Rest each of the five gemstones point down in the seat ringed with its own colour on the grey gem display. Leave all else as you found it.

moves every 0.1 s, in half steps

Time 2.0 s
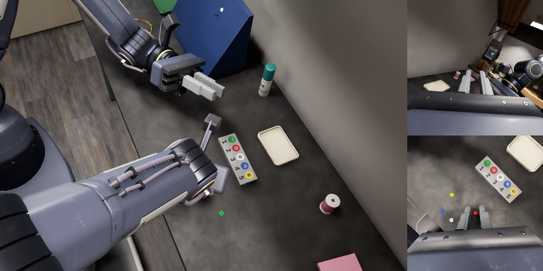C560 R505675329511592538596500473019e464568259 L512642356575483436436458436018e421592413

hold
L498498499
R498498499
hold
R496498498 L497496496
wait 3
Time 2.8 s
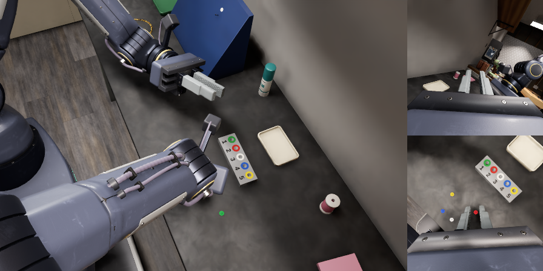C560 R505675328511592539596500472019e464568259 L512641355575483436436458435018e421591412

R498508499
R498518499
R498520499
R498516499
R500510500
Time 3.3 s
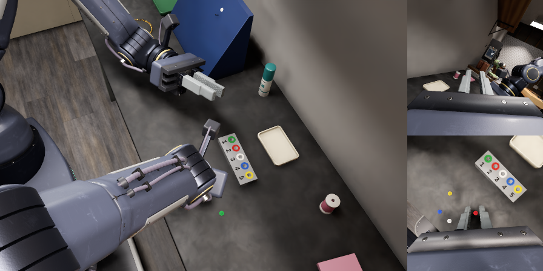C560 R505679328511592538596500472019e466569261 L512641355575483436436458435018e421591412

R500508500
hold
hold
R499500497501500498490
hold
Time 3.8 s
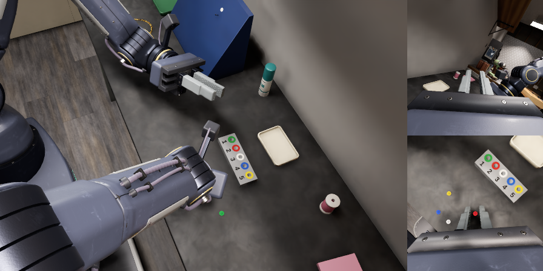C560 R505680329511591539596500473019e467569262 L511641355575483436436458435018e421591412

hold
hold
hold
hold
R498498499499500502500
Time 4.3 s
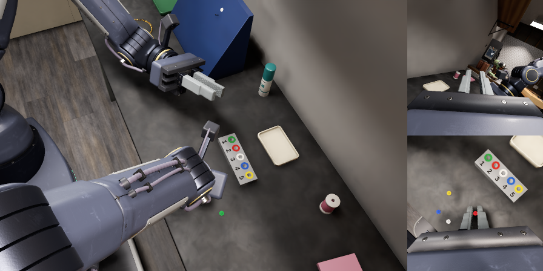C560 R505680328511592539596500472010e467569261 L511641355575483436436458435018e421591412

R500494500502502505500
R500488500506504510500
R502476501510508520500
R503464504514512531500
R507458508518514537500
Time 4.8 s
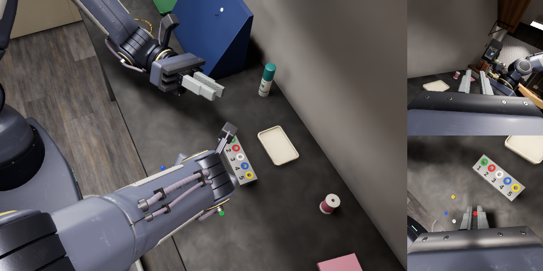C560 R506674329498589546592520466010e469570257 L511641355575483436436458435018e421591412

R510456511520516541500
R512456517521516543500
R513458519520516543500
R516460523520516543500
R516462523520516541500
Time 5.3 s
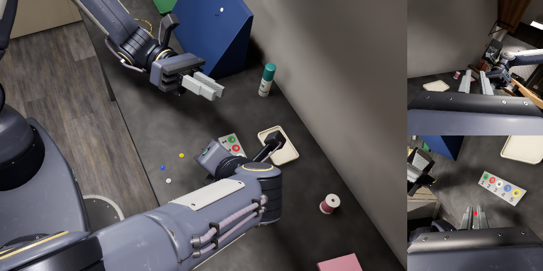C560 R509664333476575561574556461010e476574255 L512641355575483436436458435018e421591412

R517464526521516543500
R516466527520516543500
R516468527520516543500
R513468528520516541500
R512470530522516542500
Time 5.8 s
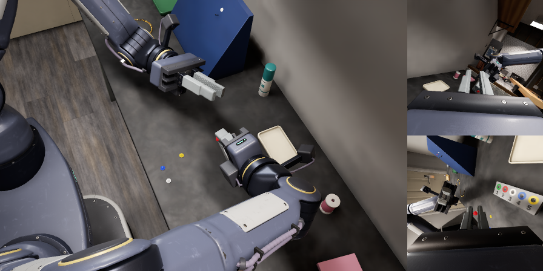C560 R514655341461549578540585466010e486581256 L512641355575483436436458435018e421591412

R510470529522516542500
R509474528520516541500
R507476528520516543500
R502476528520516543500
R498478523520516543500
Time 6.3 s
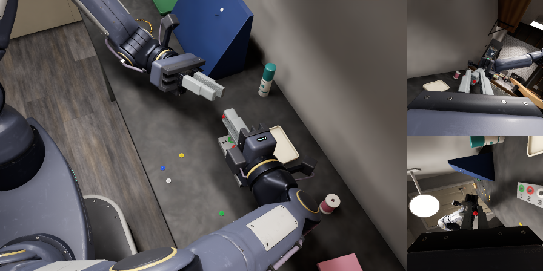C560 R516647350462514591494598483010e494588256 L512641355575483436436458435018e420591412

R495480520520516538500
R492484516517514535500
R492488512511510523500
R495492506507506514500
hold
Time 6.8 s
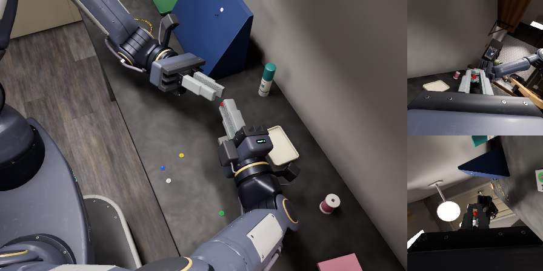C560 R515644353470495595470595495010e497592255 L512641355575483436436458435018e420591412

R497498501501500503500
R496500500502500501500
hold
hold
R498498499 L503500495
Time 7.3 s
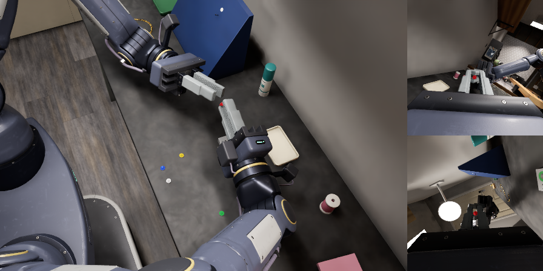C560 R515645353470494595469595496010e497592255 L512641355575483436436458435018e421591412

L507500490
L508500488
L507502490
L503502493
L500500496
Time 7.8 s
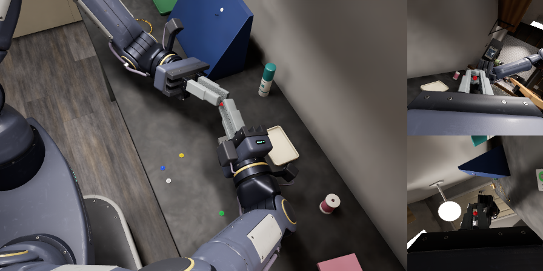C560 R515645353470494595469595496010e497592255 L514642353575483436436458436018e423592412

R498498499 L499498497
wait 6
L497500501
hold
hold
hold
L499496497
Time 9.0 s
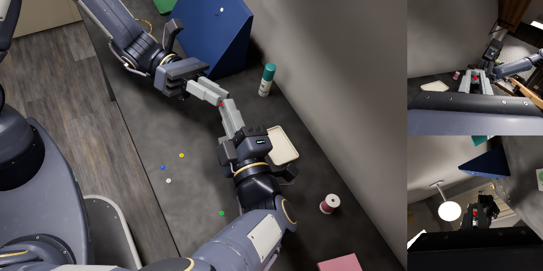C560 R515645353470494595469595496010e497592255 L514642353575483436436458435018e423592412

L502496496498500499491
hold
L498498499
hold
hold
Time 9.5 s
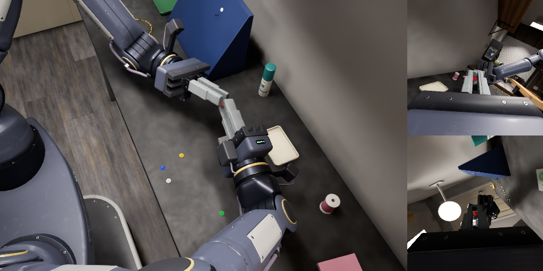C560 R515644353470494595469595496010e497592255 L514642353575483436436458436009e423593412

hold
R498498499500500500510
hold
hold
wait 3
R498500499499500497500 L498500499502500501500
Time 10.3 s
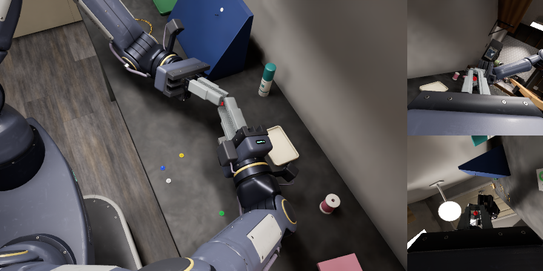C560 R515644353470494595469595496020e497592255 L514642353575483436436458436009e423593412

R502500496499498493500 L496500503505502503500
R503502493495494487500 L493498506509504504500
R503506484491488476500 L490500506519506507500
R501510479489482464500 L490504506528510511500
R495512473488478456500 L496506505533514514500
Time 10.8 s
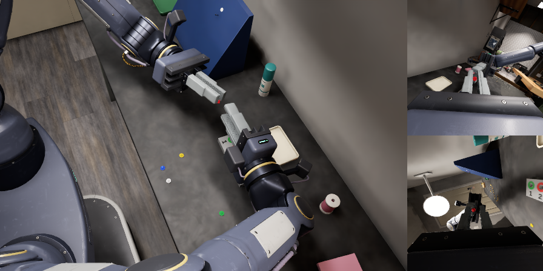C560 R516646350462506592487599489020e496590255 L513642354573496431435463434009e419587409

R488514470486476451500 L498510504537514515500
R480518468485476448500 L503514499539514516500
R472522467485476448500 L507518494538514518500
R464524468484476450500 L511522490538514518500
R459524469484476450500 L515524487539514516500
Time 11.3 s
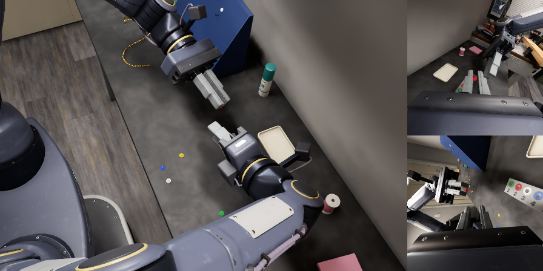C560 R509652341453541578540589477020e488583255 L515647353559534427430478432009e417580400

R455526470485474448500 L518526486539514516500
R453528469483474448500 L519530483539514516500
R452530471483476448500 L518534480539516516500
R452532475484476450500 L518536482537514515500
R456534477486476451500 L517538484537514515500
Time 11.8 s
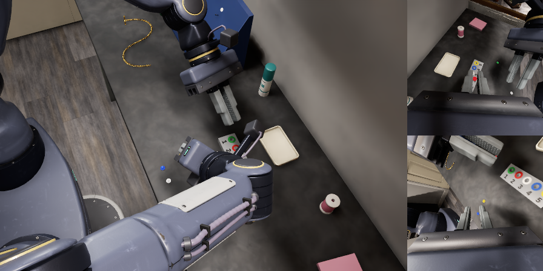C560 R497661334464572560581556481020e474573253 L520656349542566438423490437009e427578389

R457536479484476450500 L517540484539514516500
R460540481484476450500 L515544483539514516500
R467540485486476451500 L513544486537514515500
R476538491485478453500 L509542491535512515500
R481534493487482458500 L503538493532512513500
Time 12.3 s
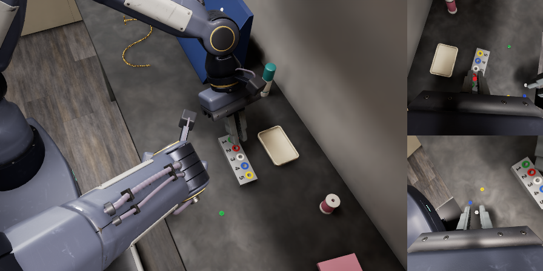C560 R489671330491590543599512496020e464569252 L524668345524589460416499445009e439580372

R488524497491486472500 L500528496522508510500
R494516499493490481500 L499518497514506507500
R497508501
R498502499499500497500
L498500499
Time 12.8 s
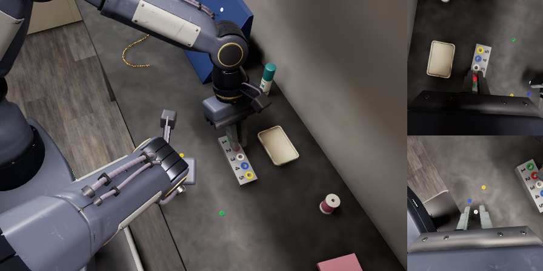C560 R488675329499592539600500501020e462568255 L524672345519593468414500449009e443581366

hold
R497498501
hold
R497504501 L500502500
R499514502 L500510500
R499520502 L500516500
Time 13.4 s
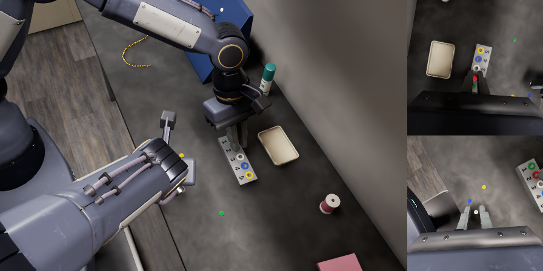C560 R488676329499592539600500501020e463568256 L525673345519593468414500448009e444582366

R499518502 L500514500
R498514499 L498510499
R498508499 L498506499
R497504501 L498504499
hold
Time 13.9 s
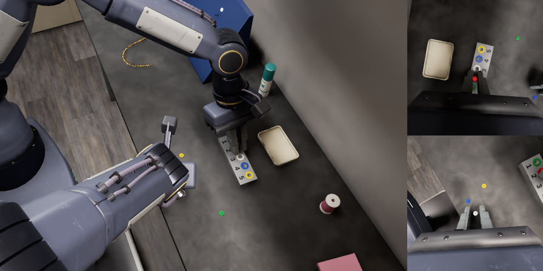C560 R488680330499592539600500501020e466569258 L525676345519593468414500448009e445583366

R497500501500500500489 L497500501500500500508
hold
hold
L500498500
hold
hold
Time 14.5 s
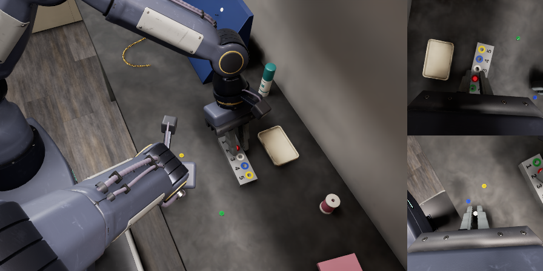C560 R488680330499592539600500501009e465569258 L525676345519593468414500449017e445583366

R498498499501500503500 L497494501498498499500
R500494500502502505500 L497486501493496497500
R504484500504508515500 L494472504482494491500
R507472499508514526500 L489456508469488485500
R513464500510516534500e518512471 L484442515460484481500
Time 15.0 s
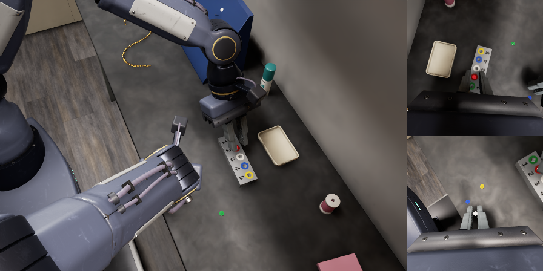C560 R489677329491590542599511496009e467569255 L524671346526587457417498444017e440581373

R521460503512518539500 L477436520454484480500
R526462506513518542500 L472438526452482479500
R530464507513518542500 L467440531452482479500
R533464509513520542500 L463444531452482479500
R536466513512520541500 L463450531450482479500
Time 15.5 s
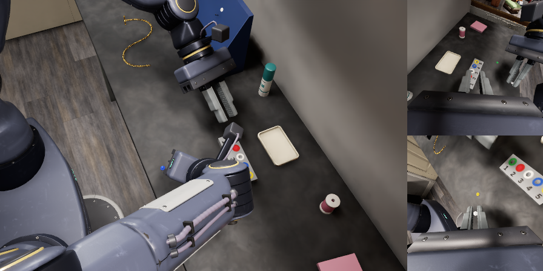C560 R496667331468576556586548483009e474574251 L517655353549555433426486434017e422579395

R540468514512520541500 L465454528450482479500
R539470516513520542500 L470458526452484479500
R541470517513520542500 L475462519450482479500
R539470521513520542500 L481466511450482479500
R536472522512520539500 L490474502452484479500
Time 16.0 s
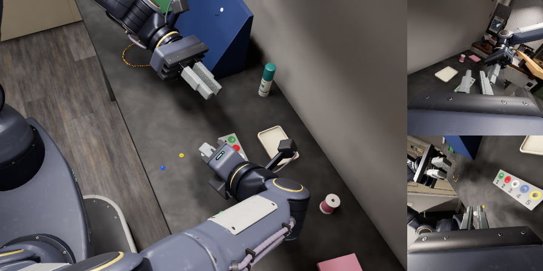C560 R508658336454554571557579477009e486581253 L509644359568511428433469432017e412584408

R534472523512520539500 L501482494456484481500
R530472525513520542500 L507488490464486483500
R527474526513520542500 L507494490477490489500
R522476528514518540500 L504496491487496494500
R517476530513520542500 L500498496
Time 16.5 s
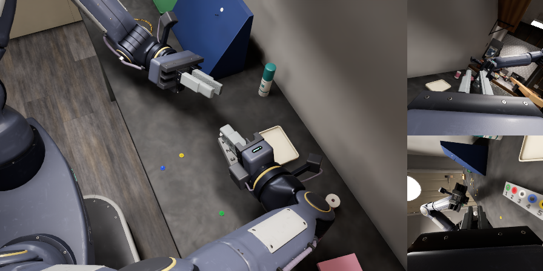C560 R515652342453530583523595479009e494589254 L511641357575484436436459435017e418594416

R509476533513520542500 L498500499498500499500
R502476534513520542500
R493478532512520539500
R488482530511518536500
R483484525509514528500
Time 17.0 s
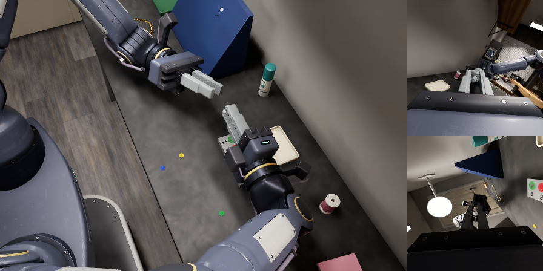C560 R516646351464500593479598492009e498593254 L511642357575482437436458436017e418594416

R487490518506510520500
R491494509504506511500
R495498502
hold
hold
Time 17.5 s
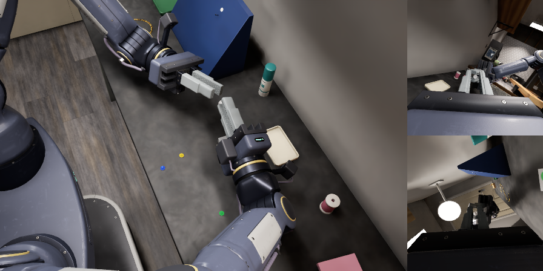C560 R514645354469494595469595496009e498594253 L511642357575482437436458436017e418594416

hold
L502498492
L507500486
L510500485e517502493
L508500488
L504500491
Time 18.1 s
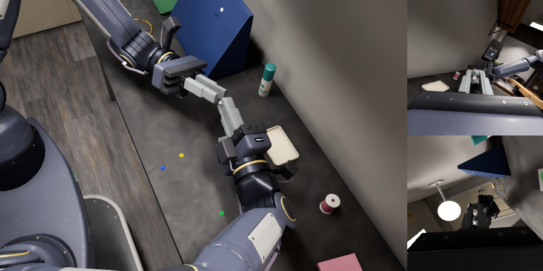C560 R514645354469494595469595496009e498594253 L513642354575482436436458436017e421594415

hold
L499500497
hold
hold
hold
L498498499500500500491
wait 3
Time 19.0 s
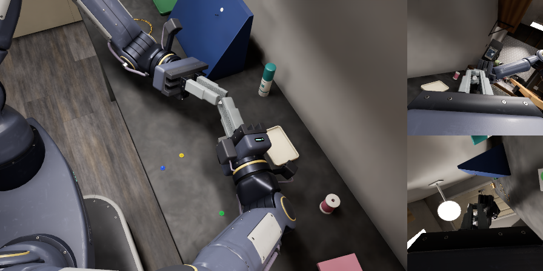C560 R514645354469494595469595496009e498594253 L513642354575482437436458436011e421595415

hold
hold
R498498499500500500510
hold
L498498499500500500496
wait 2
L498500499500500500509
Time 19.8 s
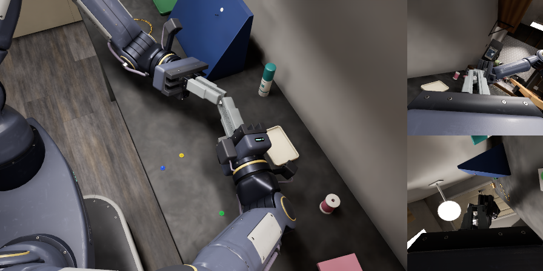C560 R514645354469494595469595496009e498594253 L513642354575483437436458436008e421595415

hold
hold
hold
hold
R501500498499500497500 L497498501502500501500
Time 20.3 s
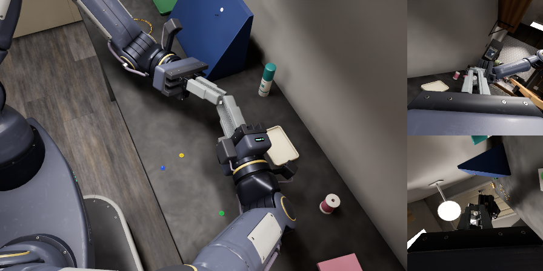C560 R514645354469494595469595496019e498594253 L513642354575483437436458436009e422595415

R503500495496498494500 L496498503505500503500
R505502489491496487500 L494500504511502505500
R509504482483496479500 L491500505517504510500
R510508474480494473500 L493502506524506514500
R509510467478492467500 L496504505528508516500
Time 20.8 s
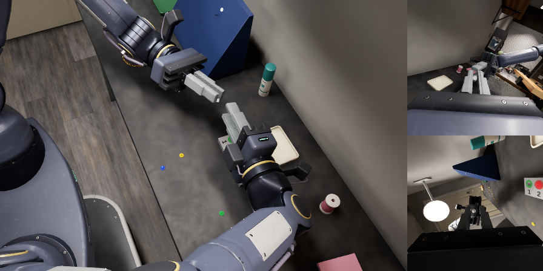C560 R516646350466509594484598485019e495589253 L512642355574496433437462432009e417588411

R509514462476492466500 L500510500529506518500
R508514460474492466500 L503512495529506518500
R505514456476492466500 L507512490527506517500
R504516455476492466500 L510514487529506518500
R502518454476492466500 L512518484529506518500
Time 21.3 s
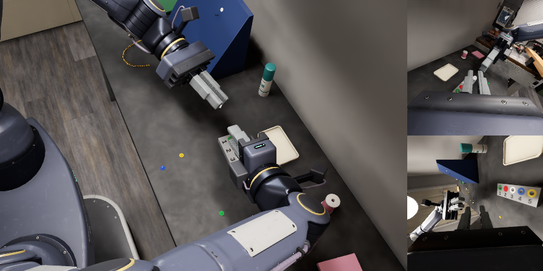C560 R519651338468543584519590461019e486581252 L514647353567529432438471427009e414581403

R500518453475490464500 L515520483530506516500
R498520453474492466500 L518520482528506516500
R496522452474492466500 L518522480529506518500
R496524454476492466500 L519526478529506518500
R496524456476492466500 L519528478529506518500
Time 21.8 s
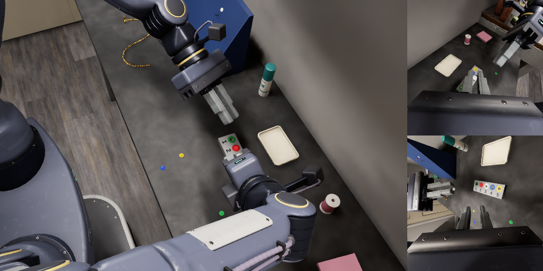C560 R519657325480569569549568445019e475575250 L520653348556557440438481424009e421577392

R495524460476492466500 L519528478527506517500
R494526462474492466500 L517530477528506516500
R493530463474492466500 L517530479530506516500
R493530468476492466500 L516532481530506516500
R494532471476492466500 L515534483529506518500
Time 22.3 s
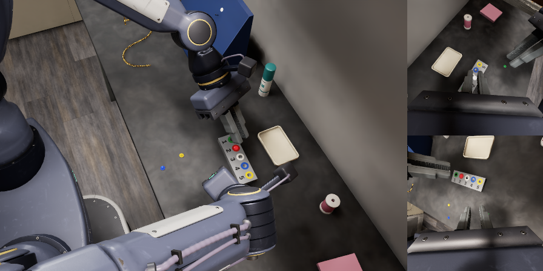C560 R518665316501586551570536438019e465570248 L525662342542579455435492424009e431576376

R494536475474492466500 L511538485529506518500
R495536482476492466500 L508536488528506516500
R496534489477494469500 L505534494524506514500
R496526494483496476500 L502526496521504512500
R496516498488496483500 L501518498514502507500
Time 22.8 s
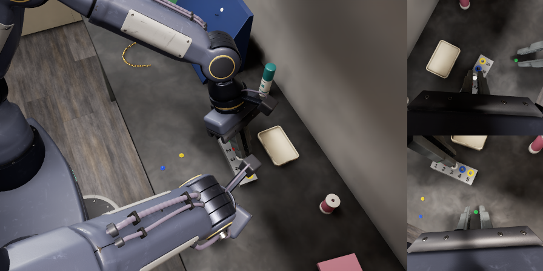C560 R517674312522591534579504439019e462568251 L527671340529592473432499427009e441579360

R496508498494496490500 L499510497507502503500
R497502501
R497500501498500499500
L497498501500500500500
hold
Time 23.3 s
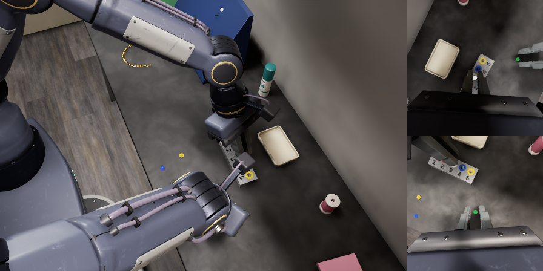C560 R517675312524592532580500440019e462568252 L527672340527593474432500427009e442580358

hold
R499508502 L499506502
R499518502 L499514502
R499522502 L499516502
R497516501e511500519 L498512499
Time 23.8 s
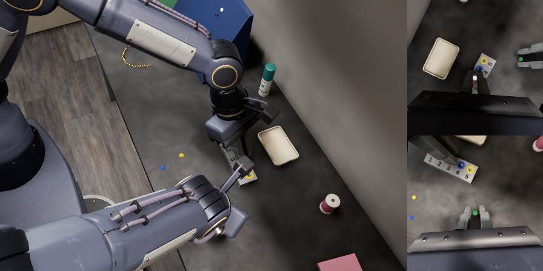C560 R517678312524592532580500440019e464569254 L527675340527593474432500427009e443581359

R497510501e506498516 L498508499
R497506501e503500512 L497506501
hold
R497502501500500500490 L497500501500500500510
L498498499500500500508
hold
